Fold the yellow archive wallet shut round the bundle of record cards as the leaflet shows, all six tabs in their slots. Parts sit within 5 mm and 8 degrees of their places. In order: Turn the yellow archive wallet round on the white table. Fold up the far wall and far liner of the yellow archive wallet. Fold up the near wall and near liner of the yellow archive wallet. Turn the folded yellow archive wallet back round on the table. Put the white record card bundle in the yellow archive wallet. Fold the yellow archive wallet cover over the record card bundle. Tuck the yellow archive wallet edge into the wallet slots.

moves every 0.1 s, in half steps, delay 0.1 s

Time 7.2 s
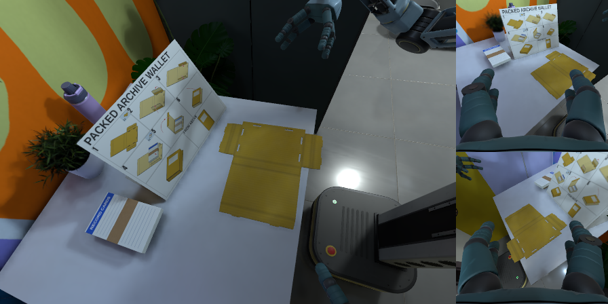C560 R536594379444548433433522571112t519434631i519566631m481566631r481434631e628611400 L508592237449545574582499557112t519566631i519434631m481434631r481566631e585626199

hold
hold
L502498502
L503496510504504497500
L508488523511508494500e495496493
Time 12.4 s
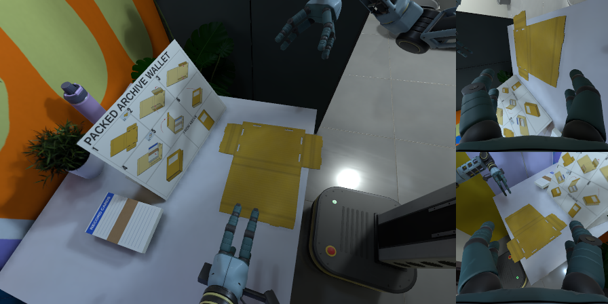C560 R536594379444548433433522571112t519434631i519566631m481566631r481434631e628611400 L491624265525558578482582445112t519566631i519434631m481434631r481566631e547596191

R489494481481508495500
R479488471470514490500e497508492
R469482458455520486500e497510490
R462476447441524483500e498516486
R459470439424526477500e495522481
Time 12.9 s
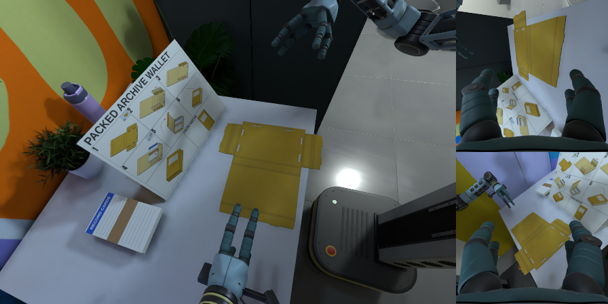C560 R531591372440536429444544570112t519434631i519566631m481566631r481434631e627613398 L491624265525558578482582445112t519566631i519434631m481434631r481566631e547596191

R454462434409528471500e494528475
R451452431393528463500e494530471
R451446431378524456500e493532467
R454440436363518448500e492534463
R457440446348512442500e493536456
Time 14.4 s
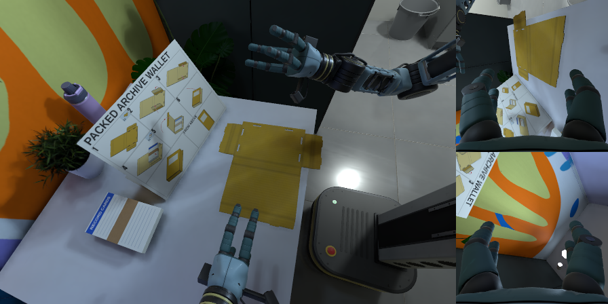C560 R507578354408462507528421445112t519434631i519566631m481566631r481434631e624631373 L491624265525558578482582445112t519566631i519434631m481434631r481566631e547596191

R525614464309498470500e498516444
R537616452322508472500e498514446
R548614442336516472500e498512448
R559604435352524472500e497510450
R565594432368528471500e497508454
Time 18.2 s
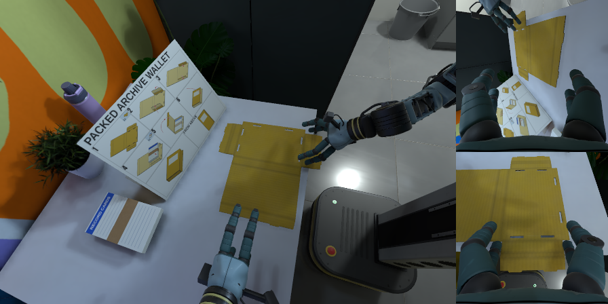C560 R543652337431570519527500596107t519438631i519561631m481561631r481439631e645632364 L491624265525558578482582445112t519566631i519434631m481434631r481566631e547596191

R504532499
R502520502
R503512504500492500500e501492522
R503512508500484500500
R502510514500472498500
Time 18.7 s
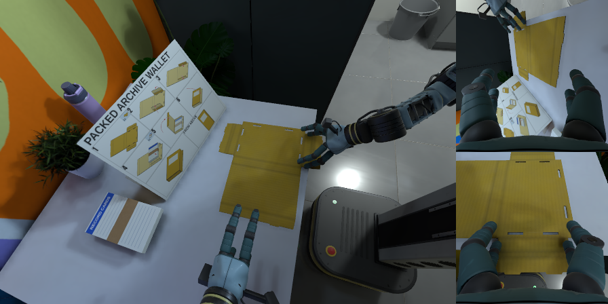C560 R544657337430569518525500597107t519438631i519561631m481562631r481438631e647631365 L491624265524558578482582445112t519566631i519434631m481434631r481566631e547596191

R501510518500460498500
R497510523499454496500
R493510523499450496500m500501500
R487510524500450498500
R485510522500450498500m500502499
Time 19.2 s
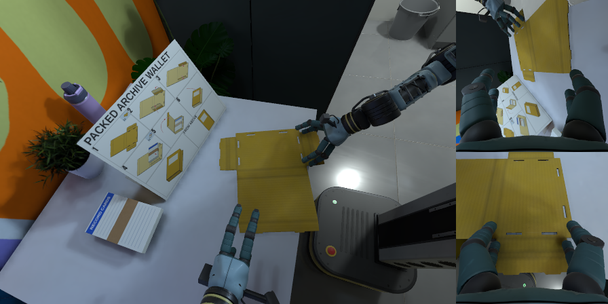C560 R543657339429570497496500600108t519438631i519561631m481560631r481436630e647624380 L491624265524558578482582445112t519566631i519434631m481434631r481566631e547596191

R479510523500452498500m500503499r500503501
R477510524500452498500e455440580
R473510522500452498500m500504499r500504501
R471510521502450498500
R466510519502450498500r500504501
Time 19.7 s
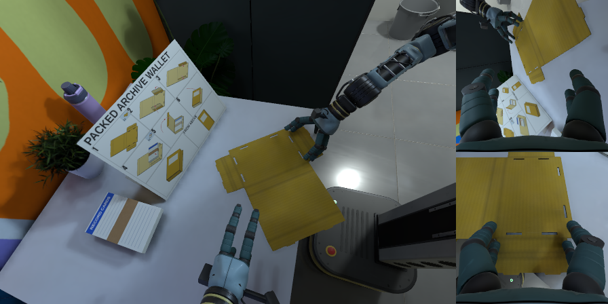C560 R539657342435571474462500593108t519438631i519561631m481561631r481436630e640613397 L491624265524558578482582445112t519566631i519434631m481434631r481566631e547596191

R464510518502452498500m500504499
R460510516502452498500m500504500r500504502
R458510514502452498500r500505502
R453510511502450498500
R450510505500450500500
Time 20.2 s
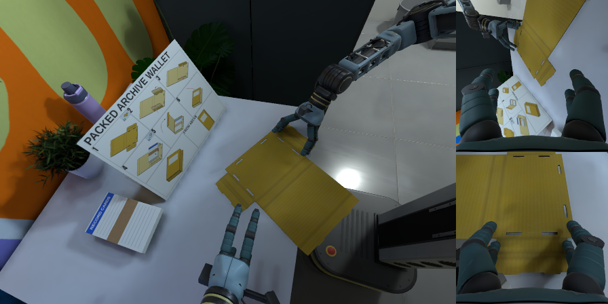C560 R532657345449573455434500575108t519438631i519561631m481561632r481437630e628606404 L491624265524558578482582445112t519566631i519434631m481434631r481566631e547596191

R449510500500450500500m500504499r500505502
R447510496500450500500r500506502
R446510492500450500500
R446510490500450500500m500504498 L500506500t500494500i500506500m500506500r500494500
R454510487502458500500r500506502 L504536497502500498500t500488500i500512500m500512500r500488500
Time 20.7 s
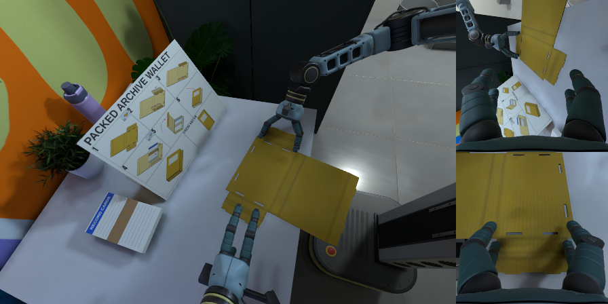C560 R522657344468574441412500548108t519438631i519561631m481562632r481437631e613608401 L491624265524558578482582445112t519566631i519434631m481434631r481566631e547596191

R462510488502466500500 L505566495t500488500i500512500m500512500r500488500
R476508489500478500500m500504499 L505560495t500489500i500511500m500511500r500489500
L503536495t500489500i500511500m500511500r500489500
Lt500489500i500511500m500511500r500489500
Lt500489500i500511500m500511500r500489500
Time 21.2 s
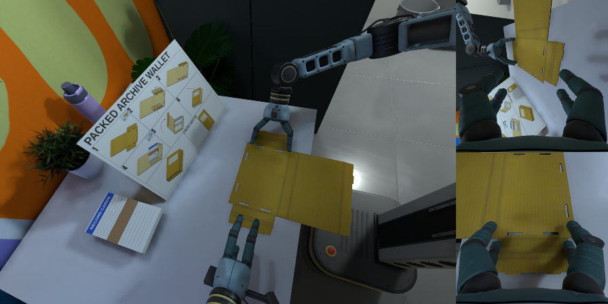C560 R516657343480574436405500531108t519438631i519561631m481563631r481438631e601609395 L492633264525557578483582446081t519548631i519450631m481450631r481550631e548599192

Lt500489500i500511500m500511500r500489500
Rr500505502 Lt500489500i500511500m500511500r500489500
Lt500489500i500511500m500511500r500489500
L500500502t500490500i500512500m500512500r500488500
Lt500495500i500506500m500506500r500494500
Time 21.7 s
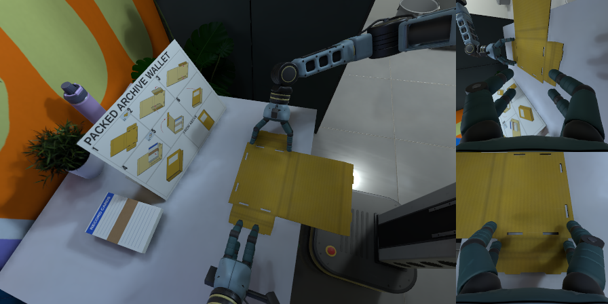C560 R516657343480574436405500531108t519438631i519561631m481563631r481438631e601609395 L492633264525557578483582446050t519532631i519466632m481466632r481534632e548599192

L498500502t500496500i500505500m500505500r500495500
Rm500502500 Lt500496499i500505499m500505499r500495499
Lt500490497i500515496m500515496r500485496
Lt500496499i500506499m500506499r500494499
Lt500502500i500499500m500499500r500501500
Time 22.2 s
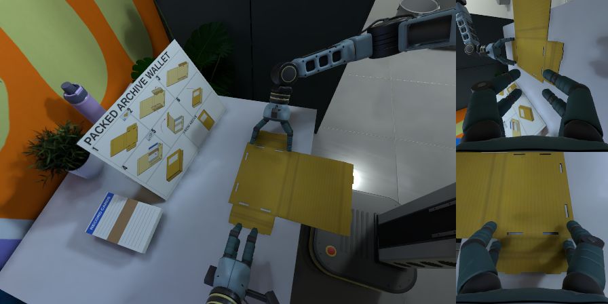C560 R516657343480574436405500531108t519438631i519561631m481562631r481438631e601609395 L491633264525557578483582446028t519522630i519478630m481478630r481522630e548599192

hold
R502502498m500502499 L501516508t500504501
R502486498 L503544520
R502468498 L502570530
R502446498 L503582536500502500500
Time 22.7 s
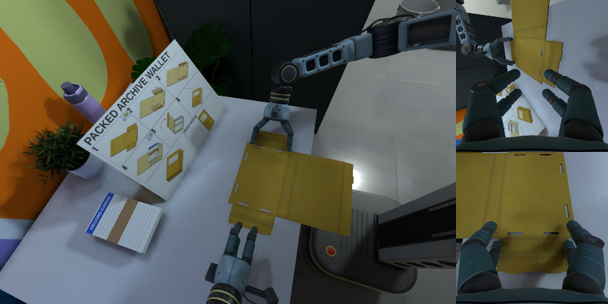C560 R516656343480574436405500530108t519438631i519561631m481564631r481440632e601609395 L491638266525557578483582446036t519526631i519474631m481474631r481526631e548600193

R518446483t500512500i500489500m500488500r500509499 L507584531
R542464459498500502500m500487500 L507578521
R567484437496500503500t500512500i500489499m500487500r500507498e537500517 L505562509
R579496423494500501500t500503500i500496500m500494501r500502500
R585500418494500501500t500514500i500479500m500478501r500520500 L502516500
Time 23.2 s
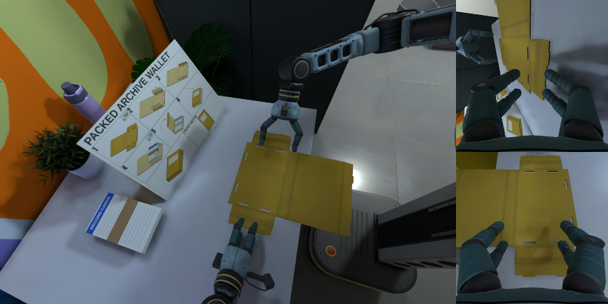C560 R522649336479574436405499531084t519450631i519551631m481552631r481450632e605607398 L492653271526556578483583446036t519526631i519474631m481474631r481526631e548607200

R587502418494500501500t500504500i500494500m500493500r500506500 L502504500
R587502418494500501500t500514500i500479499m500479499r500520499
R585502418494500501500t500494500i500508499m500507499r500492499
R585502416492500501500
R585502418
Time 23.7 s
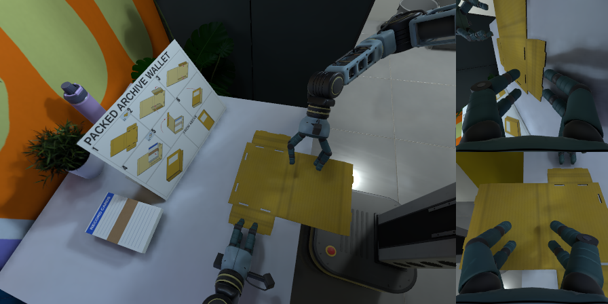C560 R540649318478571433405499531064t519458632i519538632m481538632r481462632e614609400 L492655271526557578483582446036t519526631i519474631m481474631r481526631e548607201

R587502418494498501500
R585500418494500501500
R585502418494500501500i500501500
R585502418494500501500m500501500
R569510433494500503500
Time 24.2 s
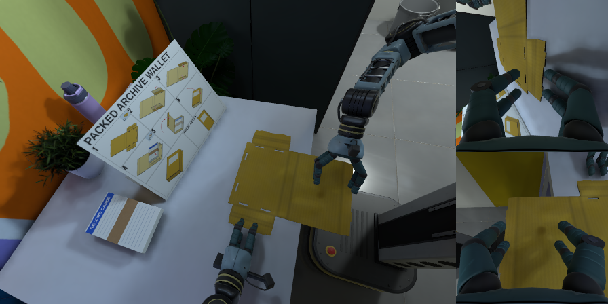C560 R557650301477568431405500532080t519452631i519548631m481547631r481452631e620614397 L492655271526557578483582446036t519526631i519474631m481474631r481526631e548607201

R544528459
R522540483
R507542495
R502538500
R502534500
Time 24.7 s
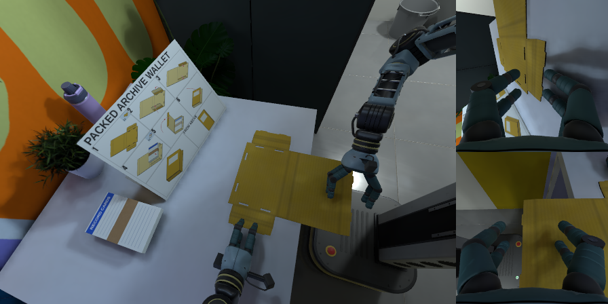C560 R564656294476567429405499532080t519452631i519548631m481548631r481452631e624618393 L492655271526557578483582446036t519526631i519474631m481474631r481526631e548607201

R502526502
hold
R502506502
hold
hold
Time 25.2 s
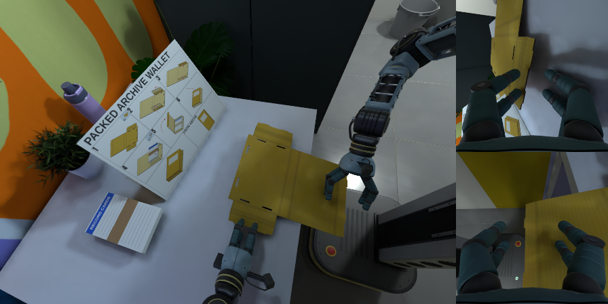C560 R564660294476567429405499531080t519452631i519548631m481548631r481452631e625619392 L492655271526557578483582446036t519526631i519474631m481474631r481526631e548607201

hold
hold
Rm500501500
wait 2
L508498515
L513500530
L516502540
L514500538e499502506
R502492500 L510500527
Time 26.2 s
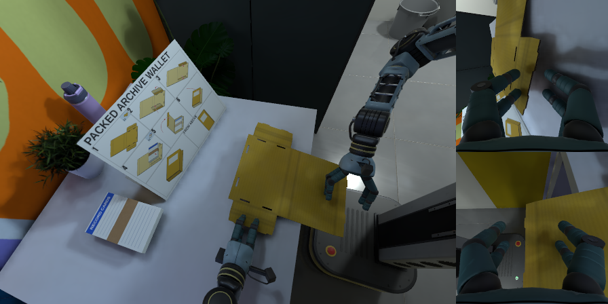C560 R564660294476567430405499531080t519452631i519548631m481548631r481452631e625619392 L493655275526557578483582446036t519526631i519474631m481474631r481526631e548608202

R502482500
R500472500
R500464500
R502448500
R496438501e477488510
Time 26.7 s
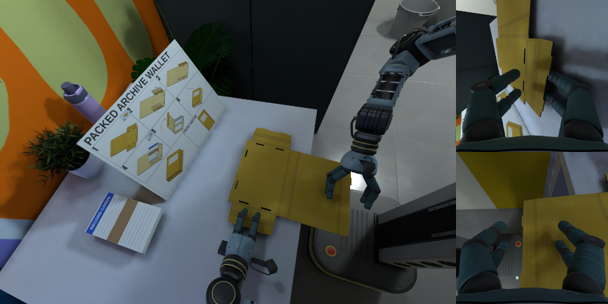C560 R564655294476567430405499532080t519452631i519548631m481548631r481452631e624618393 L494655278526557578483582446036t519526631i519474631m481474631r481526631e547608202

R462450502496500501500e460492502
R420470504494500501500m500499500
R390488506490498501500
R378494506490498503500
R376496507490500503500
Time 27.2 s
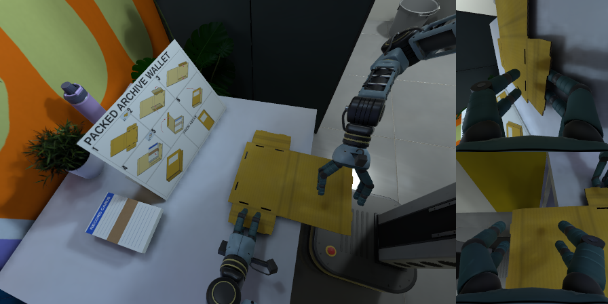C560 R551648294477564427405500531080t519452631i519548631m481548631r481452631e613618391 L494655278526557578483582446036t519526631i519474631m481474631r481526631e547608202

R376496507491500505500
R376498507491502505500
R376498507491502505500
R376500507490502503500
R376500507490500503500
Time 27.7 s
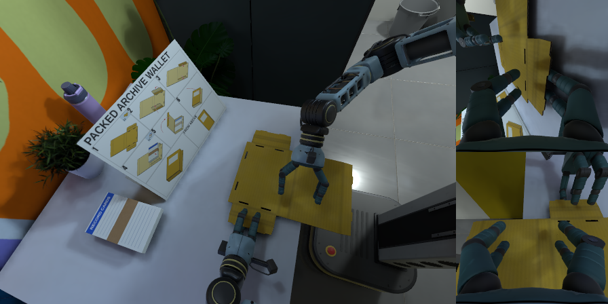C560 R527647296475559423405500530080t519452631i519548631m481548631r481452631e601618385 L494655278526557578483582446036t519526631i519474631m481474631r481526631e548608202

R376498509490502503500
R384502507491502505500
R418520506
R458540502
R486548502
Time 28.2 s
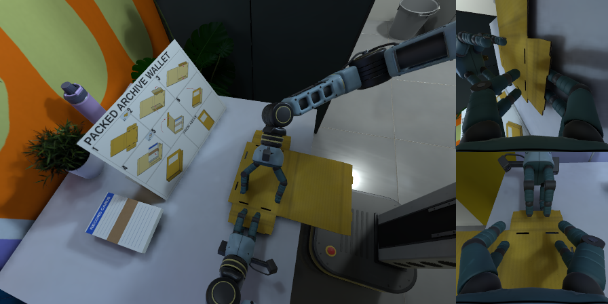C560 R502648297475553419405500530080t519452631i519548631m481548631r481452631e586616372 L494655278526557578483582446036t519526631i519474631m481474631r481526631e548608202

R500546502
R502540502
R502534502
R502524502m500501500 Lr500499500
Rm500501500 Lt500498500r500498500
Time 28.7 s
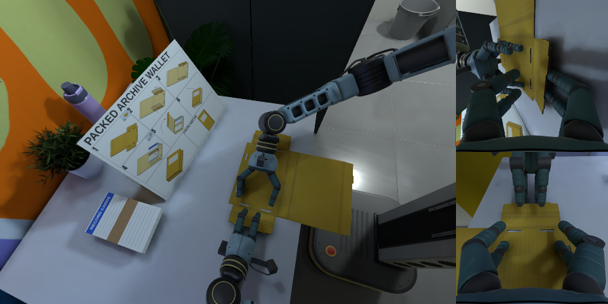C560 R500656297474552419405500531080t519452631i519548631m481547631r481451631e586617368 L494655278526557578483582446037t519527631i519474631m481474631r481527631e548608202

Lt500496499i500504499m500504499r500495499
L500498502t500492498i500509498m500510498r500489498
Lt500489497i500515496m500515496r500484496
Lt500492498i500510498m500510498r500488497
Rm500502500 Lt500495499i500505499m500505499r500492498
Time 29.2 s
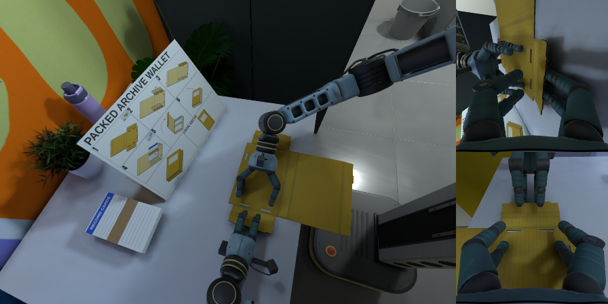C560 R500656297474552419405500531080t519452631i519548631m481547631r481451631e585617368 L495655278526557578483582446026t519523630i519481629m481481629r481523630e547608202

Rr500502501 L501496504t500497500i500501501m500501501r500495499
L505486509500498500500t500498501i500498502m500498502r500497500
L509478517t500499501i500497502m500497502r500499501
Rm500503500 L512472525t500500501i500496501m500496501
L510472529i500496501m500496501r500499500
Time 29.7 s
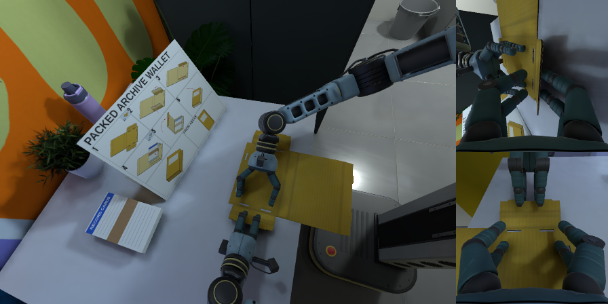C560 R500656297474552419405500531080t519452631i519548631m481547631r481451631e585617368 L495653279525557578483582446019t518520631i519485629m481485629r481520630e548608201

L510478529t500500499r500499500
L508484527m500497501
Rm500503500r500502501 Li500498501r500500499
L503498510t500500501
L499512492t500500501
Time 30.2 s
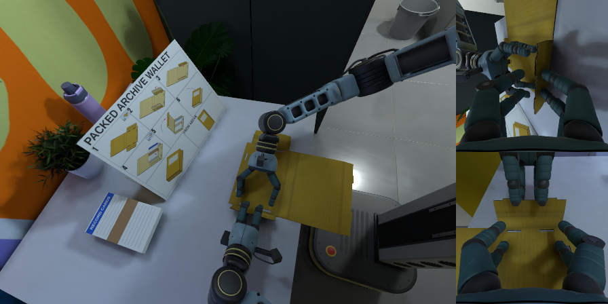C560 R500656297474552419405500531080t519452631i519548631m481547631r481451631e585617368 L497649283525557578483582446025t518522630i519481631m481481631r481522631e547607201

Rr500503501 L492524477m500499500r500499500
Rm500504500 L489532465i500499500r500500501
R504516501 L488532463
R504500501 L492522475
R503486495 Lt500503500i500495500m500495500r500503500
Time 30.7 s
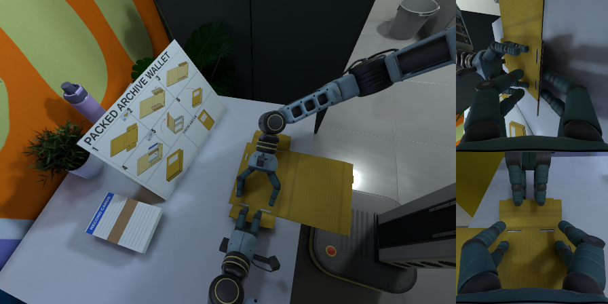C560 R500656297474552419405500531080t519452631i519548631m481548631r481452631e585617368 L495653279525557579483582446026t518522631i519480631m481480631r481522631e548608201

R496474474498500502500 Lt500504500i500494500m500494500r500504500
R488466449492500503500m500501500r500501500 Li500495500
R483470428488498504500m500498500r500499500
R480482422488500504500r500498499 Lm500499500
R485490444
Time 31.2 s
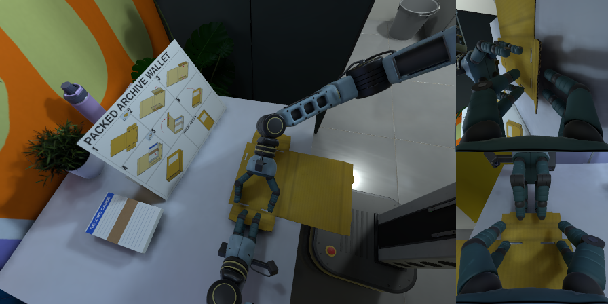C560 R498651288474549417405500530080t519452631i519548631m481550631r481454632e582616362 L494655277525557578483582446035t518526631i519474631m481474631r481526631e548608201

Rm500498500 L502500500
Rm500499500
hold
hold
R502502500
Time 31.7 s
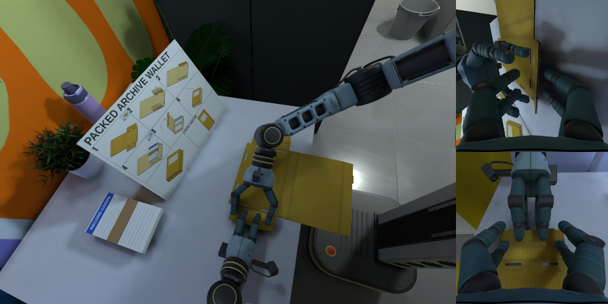C560 R496651283473547416405500531080t519452631i519548631m481549631r481452631e581616359 L494655277525557578483582446036t518526631i519474631m481474631r481526631e548608201

R500510498 L502500502
R499518496 L501498504
R500526498
R502530500
R502530500
